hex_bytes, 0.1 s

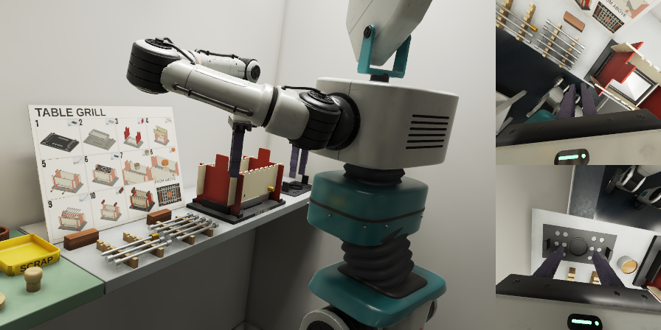R 233 333 1484, 0 100 0, -54 0 -84, 73. L -9 239 994, 0 100 1, -13 -1 99, 14. Base. Camera 397, 2 21 98, 99 -12 0

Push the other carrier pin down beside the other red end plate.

8008008008008008006DF90675E8558087E972BE49800800800
